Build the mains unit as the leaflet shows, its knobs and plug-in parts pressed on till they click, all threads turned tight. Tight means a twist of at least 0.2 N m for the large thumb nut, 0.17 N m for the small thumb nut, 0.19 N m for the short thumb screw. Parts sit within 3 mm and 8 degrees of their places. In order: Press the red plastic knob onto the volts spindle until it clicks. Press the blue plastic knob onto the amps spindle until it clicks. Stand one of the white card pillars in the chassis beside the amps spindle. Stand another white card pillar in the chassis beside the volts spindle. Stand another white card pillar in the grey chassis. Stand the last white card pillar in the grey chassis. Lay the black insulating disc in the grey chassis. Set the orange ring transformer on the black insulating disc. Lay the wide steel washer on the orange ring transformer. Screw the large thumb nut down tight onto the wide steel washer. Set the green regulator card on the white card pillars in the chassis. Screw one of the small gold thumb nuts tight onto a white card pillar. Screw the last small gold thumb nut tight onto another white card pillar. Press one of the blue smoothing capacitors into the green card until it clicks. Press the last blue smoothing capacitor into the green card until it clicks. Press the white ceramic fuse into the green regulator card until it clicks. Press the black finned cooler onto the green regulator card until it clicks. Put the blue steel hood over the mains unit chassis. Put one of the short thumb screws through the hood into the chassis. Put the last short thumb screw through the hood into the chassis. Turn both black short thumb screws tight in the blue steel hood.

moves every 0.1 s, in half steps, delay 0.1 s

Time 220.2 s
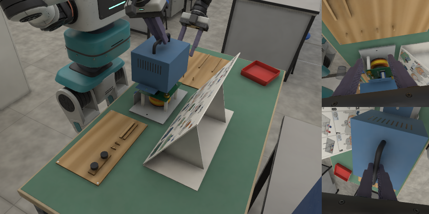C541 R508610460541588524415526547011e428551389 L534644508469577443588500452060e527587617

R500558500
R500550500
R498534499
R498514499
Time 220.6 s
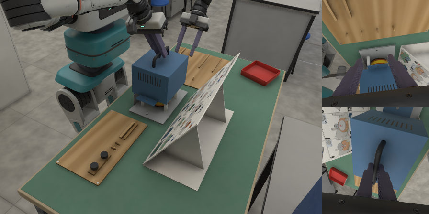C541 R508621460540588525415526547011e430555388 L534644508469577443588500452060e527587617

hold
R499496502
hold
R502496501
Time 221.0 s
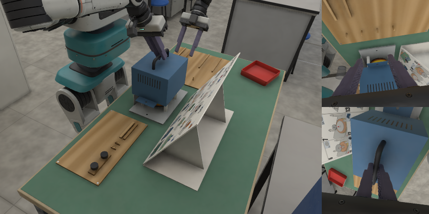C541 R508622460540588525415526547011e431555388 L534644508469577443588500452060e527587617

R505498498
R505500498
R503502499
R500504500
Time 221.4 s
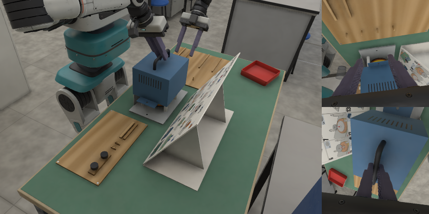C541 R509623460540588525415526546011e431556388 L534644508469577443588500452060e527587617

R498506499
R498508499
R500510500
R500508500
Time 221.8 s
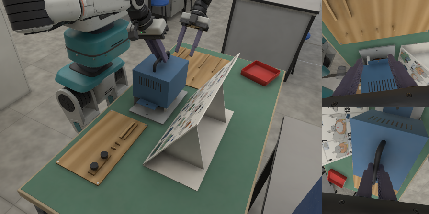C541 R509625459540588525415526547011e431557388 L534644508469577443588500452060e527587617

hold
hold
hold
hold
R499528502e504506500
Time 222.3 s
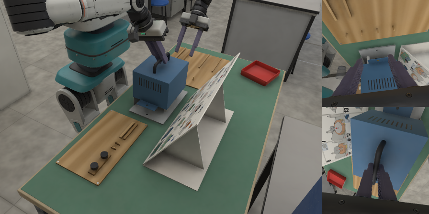C541 R509626460540588525415526547011e432557388 L534644508469577443588500452060e527587617

R497558501e512518498
R497558501e514520497
R500536500
R498516499
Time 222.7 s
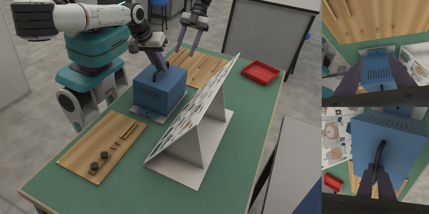C541 R509636460540588525415526547011e434560387 L534644508469577443588500452060e527587617

hold
hold
hold
R500498500
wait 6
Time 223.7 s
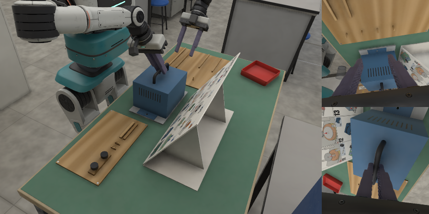C541 R509637459540588525415526547011e435561387 L534644508469577443588500452060e527587617

hold
R500500500500500500527
hold
hold
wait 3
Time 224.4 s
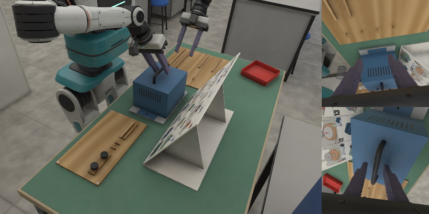C541 R509637460541588525415526547038e435561387 L534644508469577443588500452060e527587617

R497494501
R488468502
R476448490498500504500
R456466449494500508500
R442496409490502513500
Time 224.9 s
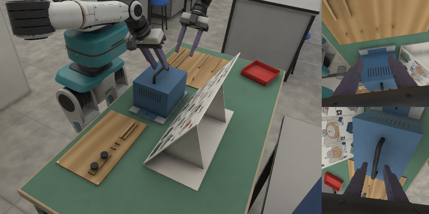C541 R507631459540589524415525546038e431559387 L534644508469577443588500452060e527587617

R436514389489502517500e409524480
R435520386488502519500e413526485
R437524385488502519500e420534490
R438526383488502519500e426534495
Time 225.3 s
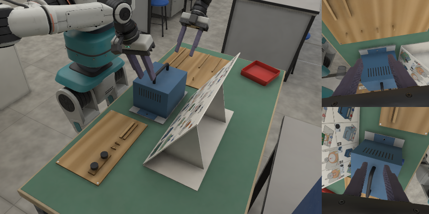C541 R493632437530594517413520546038e412564383 L534644508469577443588500452060e527586617

R435524384488502519500e433532500
R435522384486504518500e440532503
R436524383486504518500e446530506
R437528385488502519500
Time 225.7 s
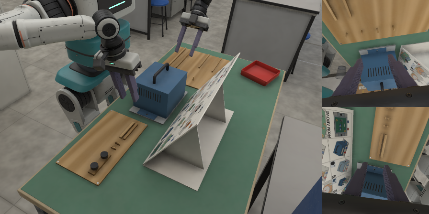C541 R479637413518598509412512546038e396572382 L534644508469577443588500452060e527587617

R440548393487502521500
R447570404485502520500
R459586427486502518500
R471590449489502515500
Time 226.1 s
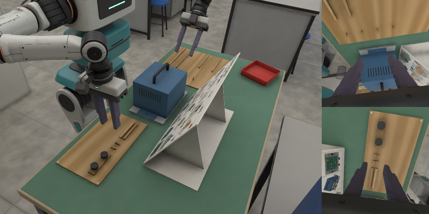C541 R467647390505600501412504546038e388578384 L534644508469577443588500452060e527587617

R486576472492502508500
R496554490
R499526497497500501500
hold
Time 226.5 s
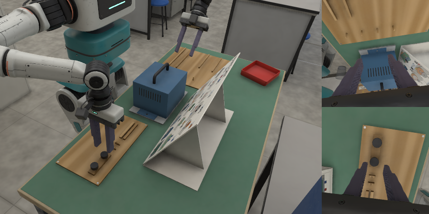C541 R463663383498600496412500547038e390580383 L534644508469577443588500452060e527586617

R500500500
hold
R500504500
R503524499
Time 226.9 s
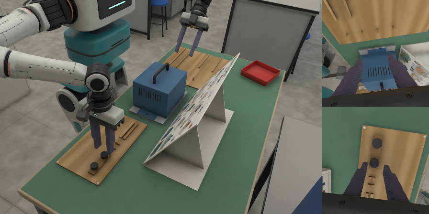C541 R463664383498600495412500547038e391580383 L534644508469577443588500452060e527586617

R505538498
R503526497
hold
R500500500
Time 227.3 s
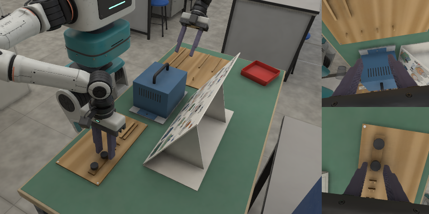C541 R463670383497600495412500547038e393581382 L534644508469577443588500452060e527586617

hold
R500500500500500500462
hold
hold
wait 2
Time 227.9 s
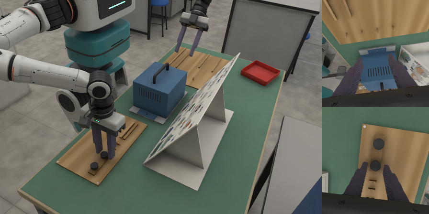C541 R463670383497600495412500547032e393581382 L534644508469577443588500452060e527586617

hold
R500492500
R500464500
R502430501
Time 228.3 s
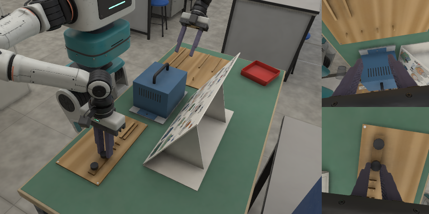C541 R463668383497600495412500547022e393581382 L534644508469577443588500452060e527586617

R502400501
R500382500
R501376503
R507378514
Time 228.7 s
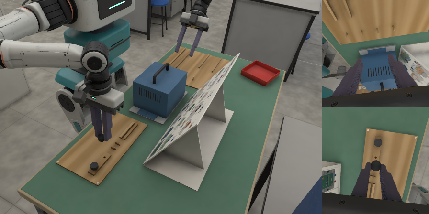C541 R463642383498600495412501547022e390577383 L534644508469577443588500452060e527586617

R523392540e534456497
R538416565e549446497
R550450588
R558480604
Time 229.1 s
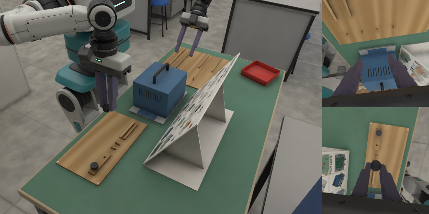C541 R471624396497600495412500547022e400567383 L534644508469577443588500452060e527587617

R562496610
R562500610e594454513
R562502610e597454523
R562502610e602460531
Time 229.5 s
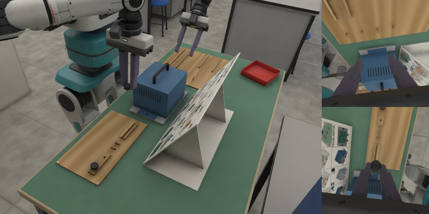C541 R483623417497600494412500547021e416559384 L534644508469577444588500452060e527587617

R564502611e605466539
R565500609e604470547
R564502611e602476557
R564502611e598482567
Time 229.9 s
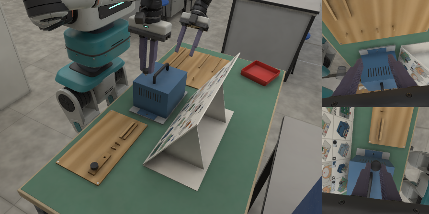C541 R498623443497600495412500547021e445550396 L534644508469577444588500452060e527586617

R564500611e593488573
R564502611e586492579
R565506609e581496588
R562516606
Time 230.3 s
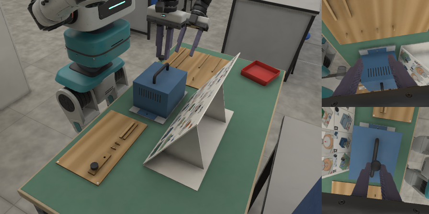C541 R510623464496600495412499547021e460548409 L534644508469577444588500452060e527587617

R553548591
R542580571
R527606539
R514620514
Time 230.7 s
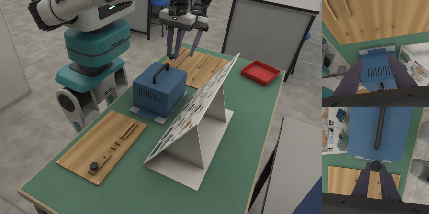C541 R520635483496600495412499547021e476553427 L534644508469577444588500452060e527587617

R506624502
R503616499
R500590500e513540505
R500560500
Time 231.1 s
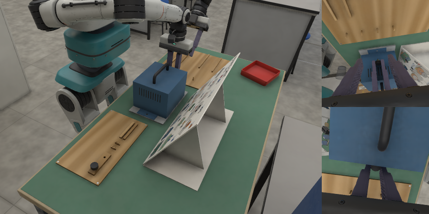C541 R521661483497600495412499547021e482566429 L534644508469577443588500452060e527587617

R501528498
hold
R500500500
hold
